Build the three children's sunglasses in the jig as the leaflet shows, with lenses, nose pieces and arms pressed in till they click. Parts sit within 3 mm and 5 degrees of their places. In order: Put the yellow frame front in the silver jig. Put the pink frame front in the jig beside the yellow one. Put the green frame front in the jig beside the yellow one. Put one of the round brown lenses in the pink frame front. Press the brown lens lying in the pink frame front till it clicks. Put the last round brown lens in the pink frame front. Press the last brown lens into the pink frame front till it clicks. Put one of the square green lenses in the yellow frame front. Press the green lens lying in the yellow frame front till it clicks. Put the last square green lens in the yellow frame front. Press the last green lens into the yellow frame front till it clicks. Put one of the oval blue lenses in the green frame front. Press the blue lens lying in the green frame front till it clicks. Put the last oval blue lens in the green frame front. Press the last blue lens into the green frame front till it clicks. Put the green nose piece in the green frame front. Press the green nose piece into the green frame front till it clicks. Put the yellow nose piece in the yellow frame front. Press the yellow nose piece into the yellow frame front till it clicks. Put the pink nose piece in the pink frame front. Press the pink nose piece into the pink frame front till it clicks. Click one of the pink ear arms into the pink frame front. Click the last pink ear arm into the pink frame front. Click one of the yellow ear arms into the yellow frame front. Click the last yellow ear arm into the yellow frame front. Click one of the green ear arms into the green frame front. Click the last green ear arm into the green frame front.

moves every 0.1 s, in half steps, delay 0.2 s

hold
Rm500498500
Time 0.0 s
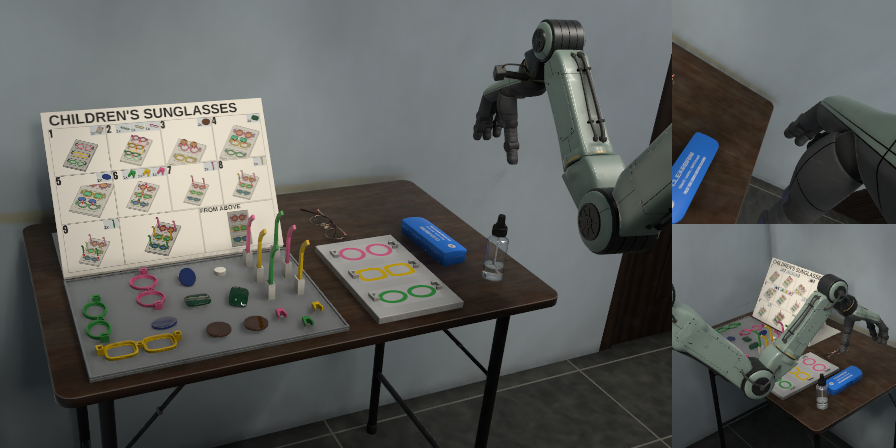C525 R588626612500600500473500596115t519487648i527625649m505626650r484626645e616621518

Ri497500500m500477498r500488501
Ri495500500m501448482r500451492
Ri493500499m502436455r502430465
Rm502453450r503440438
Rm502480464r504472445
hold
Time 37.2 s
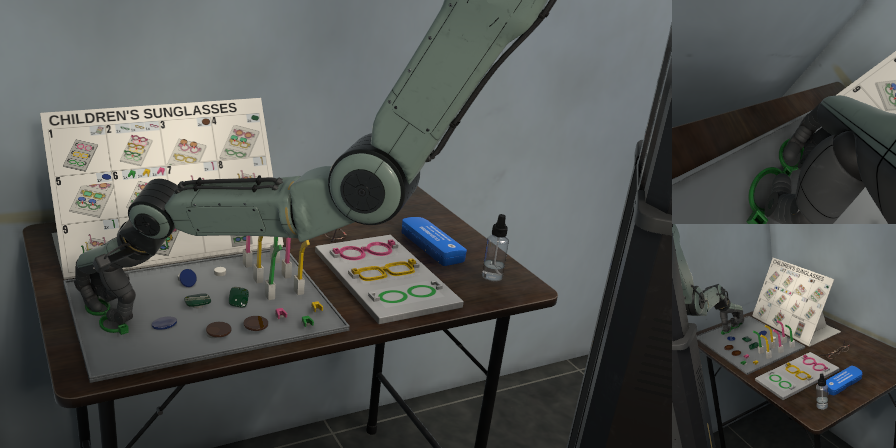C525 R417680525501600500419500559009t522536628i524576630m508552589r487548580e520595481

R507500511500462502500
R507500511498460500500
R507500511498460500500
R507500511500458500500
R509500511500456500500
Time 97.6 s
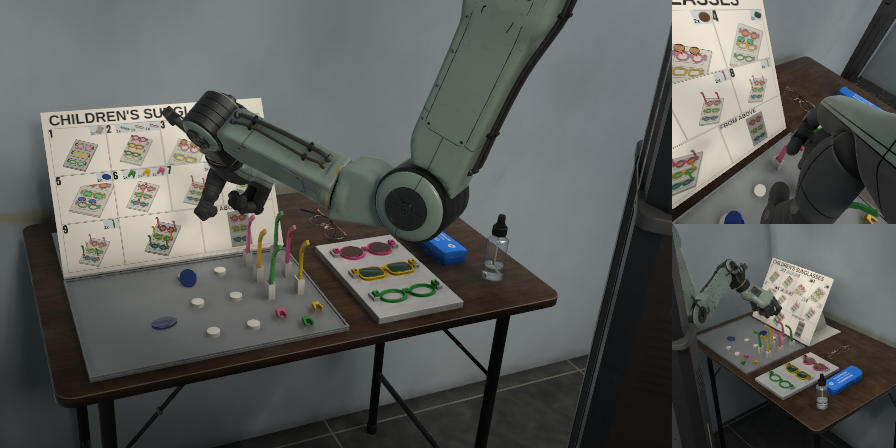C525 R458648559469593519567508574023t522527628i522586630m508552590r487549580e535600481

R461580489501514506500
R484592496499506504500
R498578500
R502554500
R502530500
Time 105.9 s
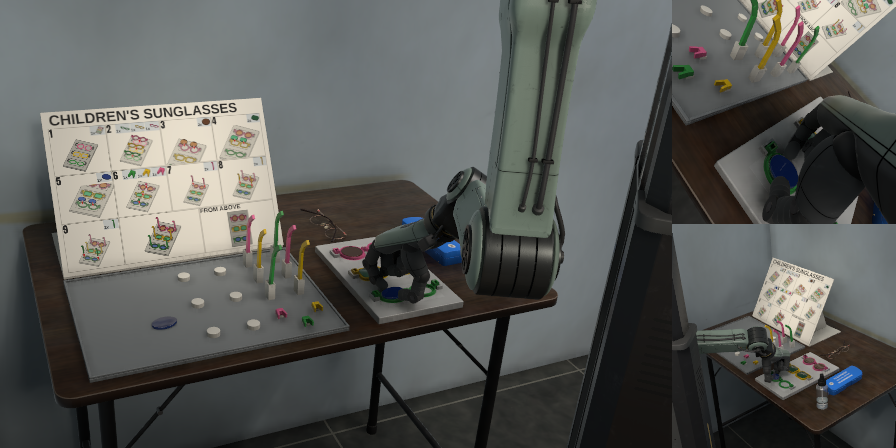C525 R538677549500600500428500569015t523533629i523579631m508554576r487552567e558602448

Rt500498500i500502500
Rt500497500i499504500
Rt500494500i499509500m500499504r500499503
Ri499510500m500500507r500499506
Rt499497500i499506500m500500507r500499506
Ri500501500m500500507r500499507
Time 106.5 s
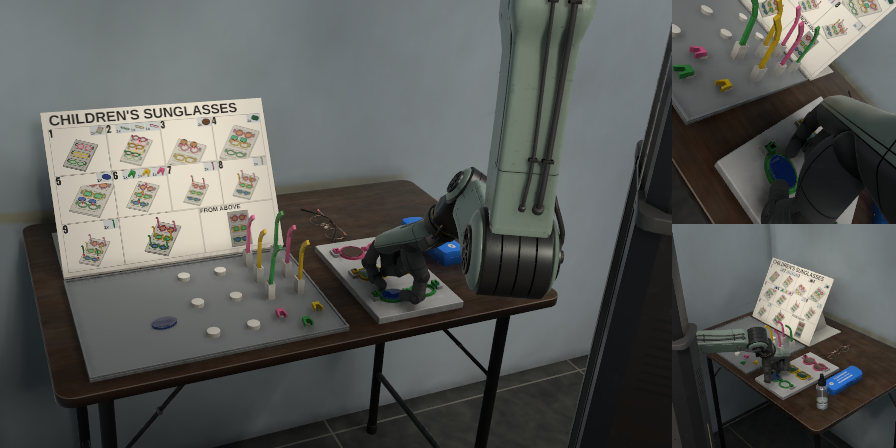C525 R537677549500600500428500569021t523528629i523583630m508554577r487551568e558602448

R497494504502500502500i500498500m500499506r500499506
R493488507503500505500m500499505r500498505
R484488516505500505500
R472496526507500507500
R474506525
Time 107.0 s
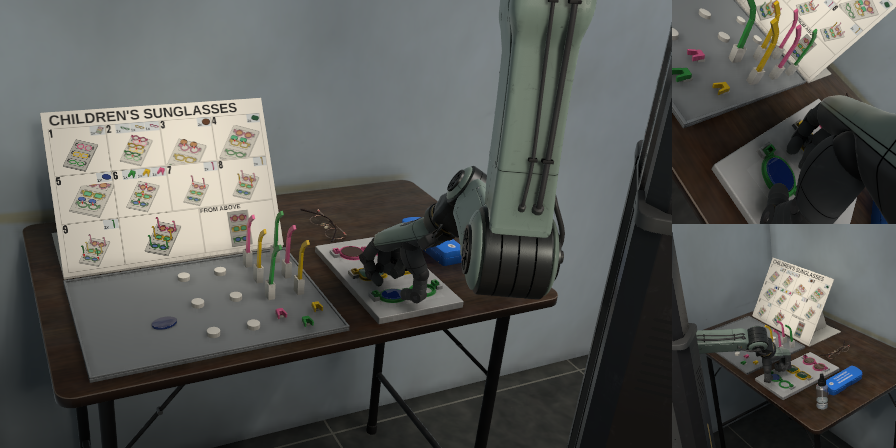C525 R537676550499600501428498569026t522525629i522588630m508553588r487549578e558602448

R488516512502500502500
R497520504
R500522498
R500524498
R498522500
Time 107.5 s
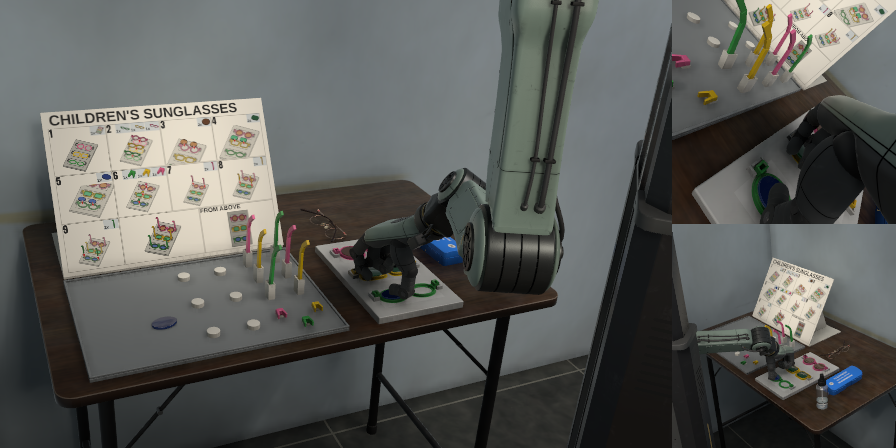C525 R532677554496600504428494569025t522526627i522588630m508553589r487548579e559602451

hold
hold
R500490500i500498500
R500456502500500500500t500498503i500499500
R499420504t500502500i500497499m500500499r500500499
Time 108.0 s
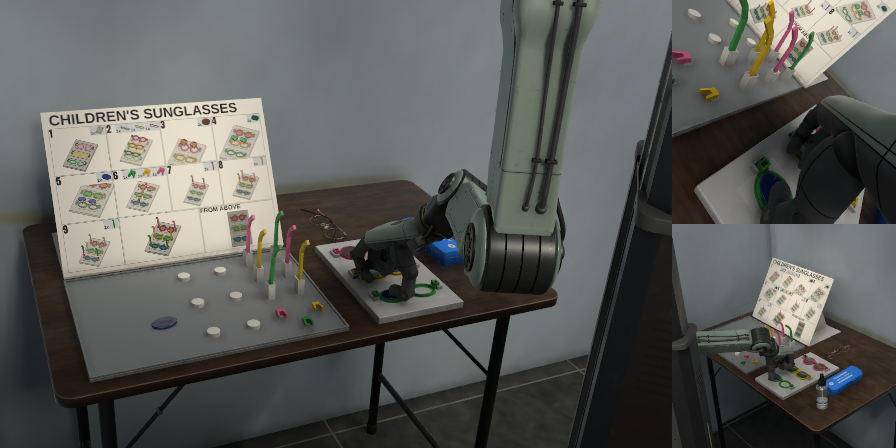C525 R533678554497600504428495569024t522527627i522588630m508553589r487548579e559603451

R496400499t501505499i501495498m500500496r500500496
R476398499t500503500i500498500m500500501r500500501
R449406503498502500500t500501500i500499500m500500501r500500501
R425436504498504500500t500499501i500502501m500500503r500500503
R409468501498504500500
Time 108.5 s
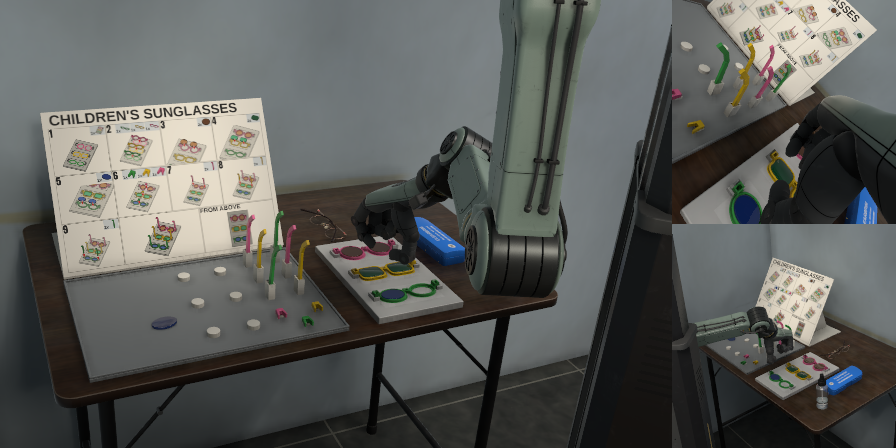C525 R530657554497600504428495569020t522529628i523583629m508553587r487548577e559602449

R404486497498504500500
R402494490500506500500
R403498486500506502500
R402502482500506502500
R398502476498506500500
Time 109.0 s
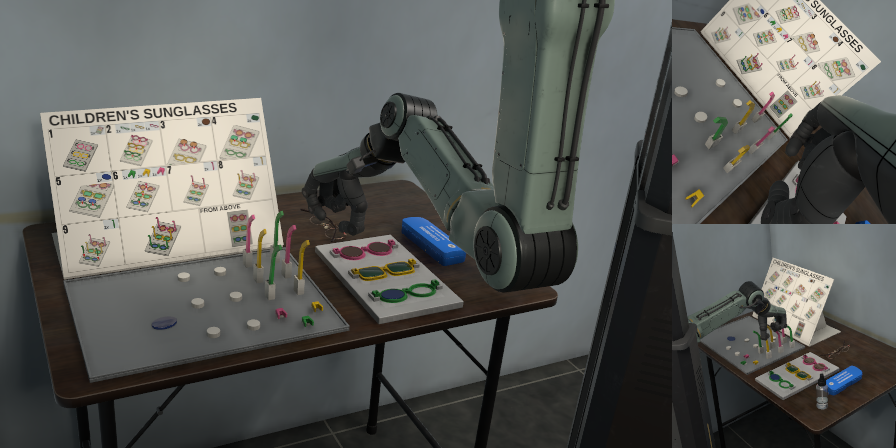C525 R506648554499600503431497573021t522528629i523585630m508553590r487548580e564603455

R397502470498504500500
R396502463500504502500
R397502453500506502500
R397502445498506502500
R396502437498506500500
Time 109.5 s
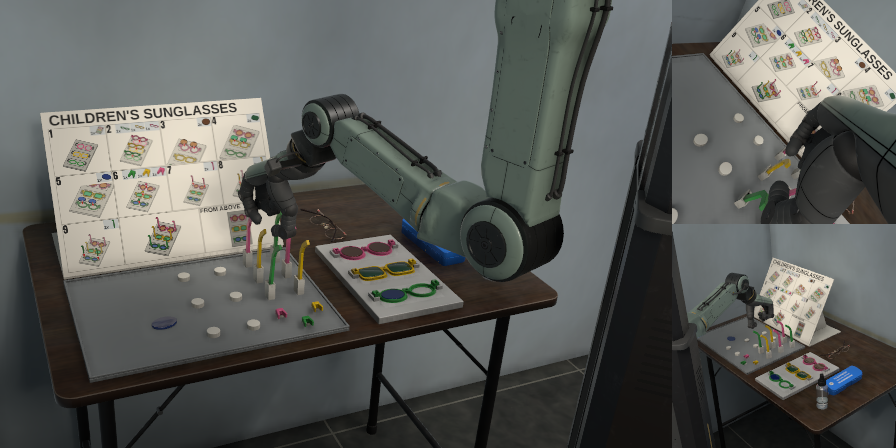C525 R478648547500600502435498576022t522528629i523585630m508553590r487548580e561604465

R398506431498506500500
R407520430498506502500
R419542430498506502500
R441568443
R468590467
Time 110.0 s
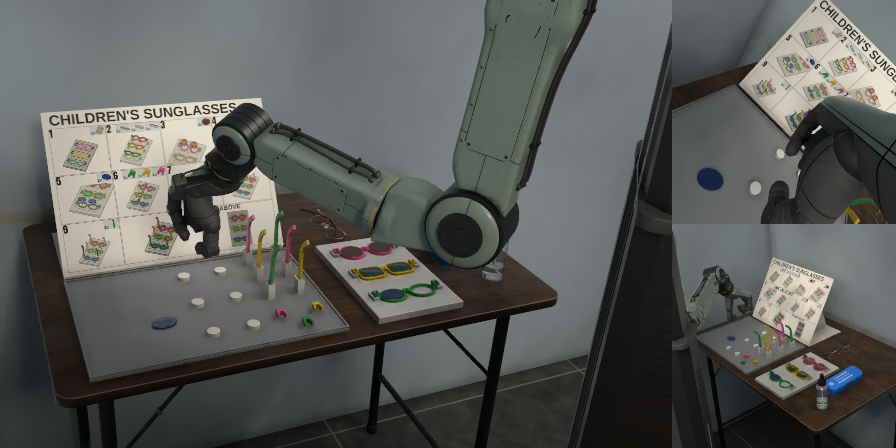C525 R450651530500600501441499580022t522528629i523585630m508553590r487548580e549603471

R488590488498500502500
R498570498
R504546501
R504524503
R502510502
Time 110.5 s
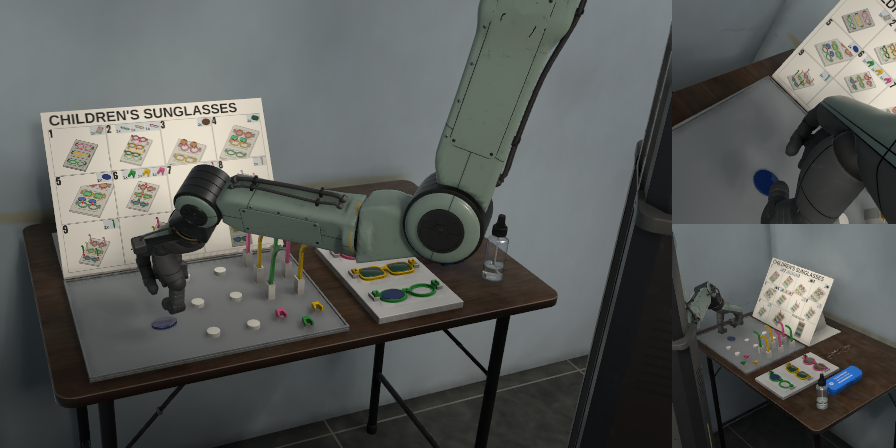C525 R441671521501600500442500581022t522528629i523585630m508553590r487548580e543602472

hold
hold
hold
R504520501500496500500
R504536501500492498500
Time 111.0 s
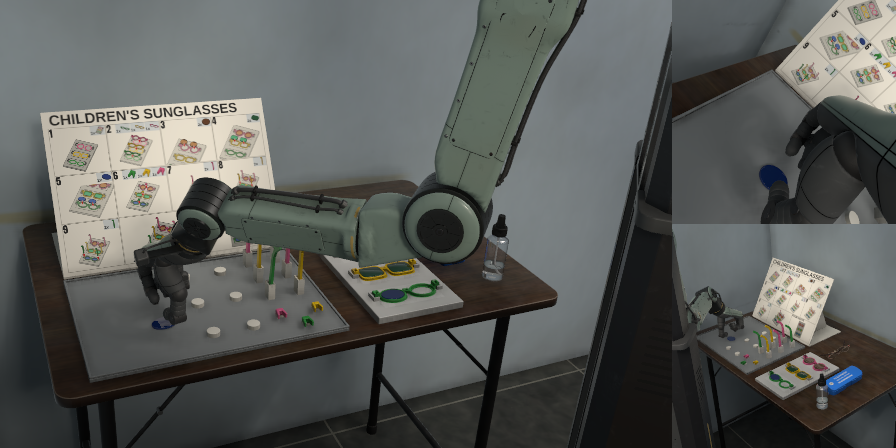C525 R441675521500600500442500581022t522528629i523585630m508553590r487548580e543602472

R502532500500494500500
R500520500
hold
hold
hold
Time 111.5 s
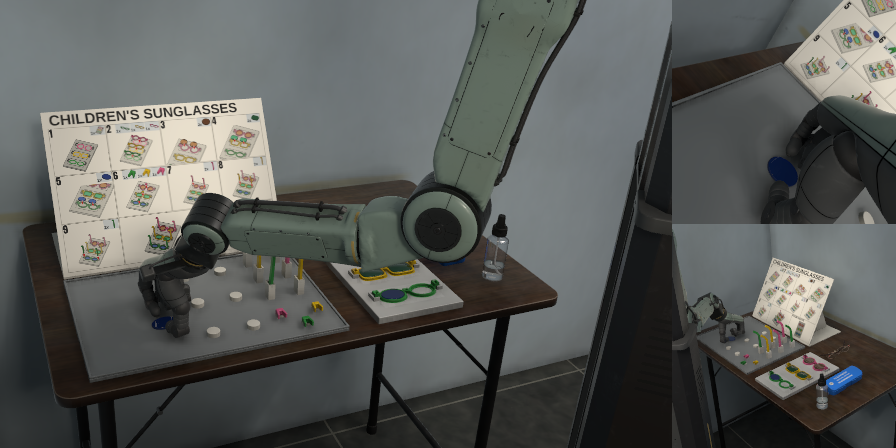C525 R442681522500600500439500579021t522528629i523584629m508553590r487548580e543602473

Rt500502500i500499501
Rt500505500i500496501
hold
R502504498500500498500i500496501
Rt500502500i501496501
Ri501496501
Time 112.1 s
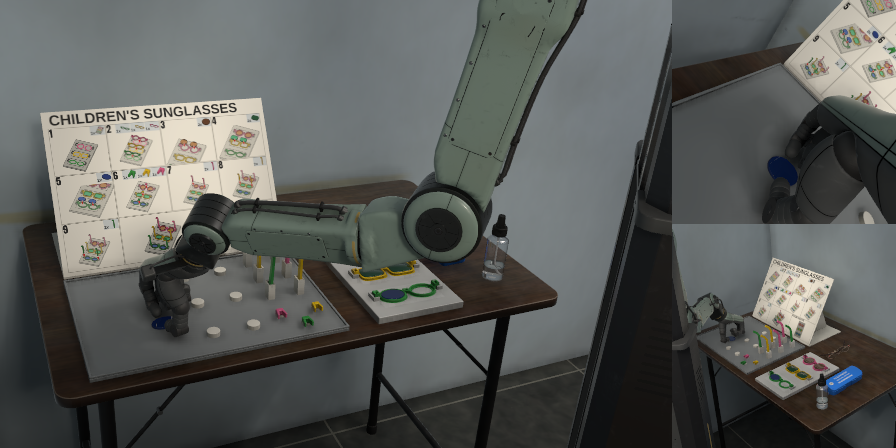C525 R442681522500600500439500579016t522532629i523581630m508553590r487548580e543602473

Rt500502500i501496501
Rt500498499i499500500
Rt500501499i500498499m500500498r500500498
Rt500502499m500499496r500500496
R500502500t500503499i500497499
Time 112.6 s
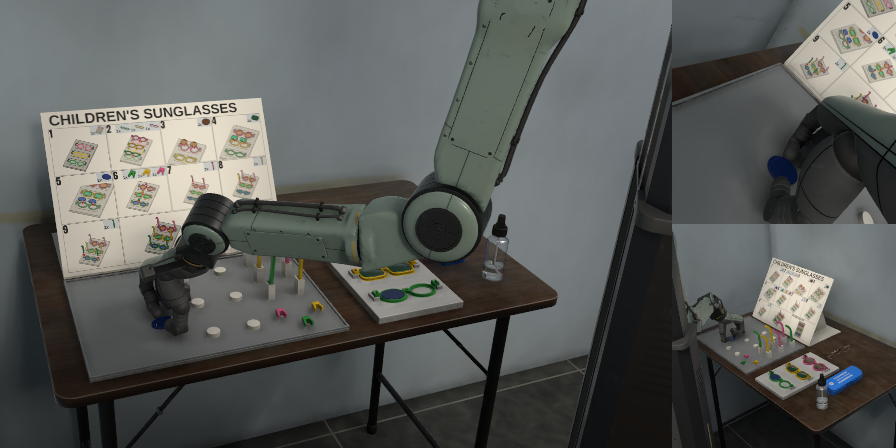C525 R442681522500600500439500579013t522533628i523578630m508553589r487548580e543602473

R500496500m500500496r500500496
R500490500m500500496
R500490500t500503499i501496499r500501497
Rt500504499i501495499m500500497r500501497
Ri501494498m500500497r500501497
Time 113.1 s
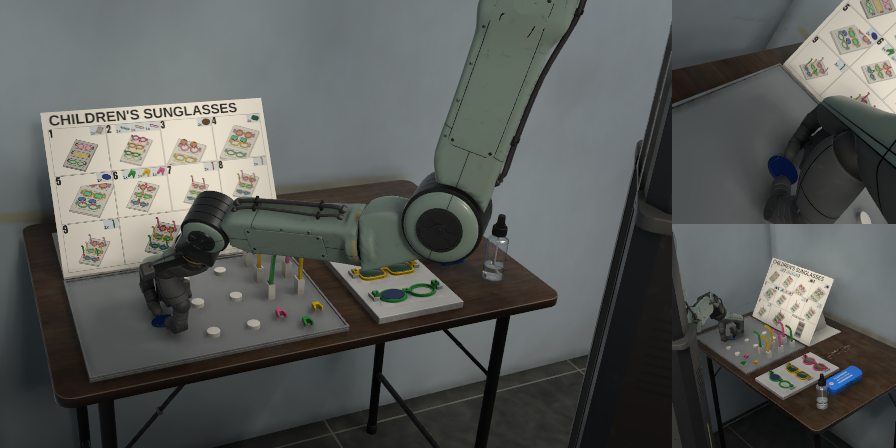C525 R442680522500600500439500579012t522534629i523578630m508552583r487549574e543602472

Rt500505498i501493498m500500496r500501497
R500496500
R500484500t500506498m500501497r500501497
R502466500
R502440500
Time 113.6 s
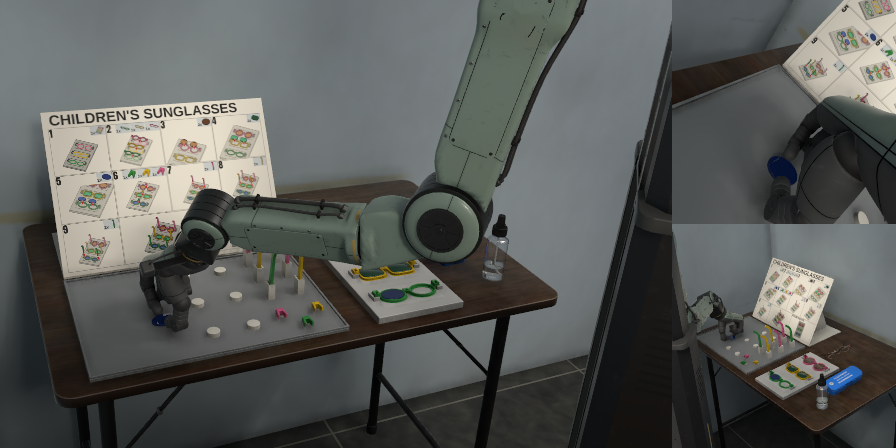C525 R442678522501600500439500579012t522534629i523577631m508552578r487550570e543602472

R502418502m500501499r500501499
R512398512500502498500
R530394528
R560420551500504500500
R587452569498506500500
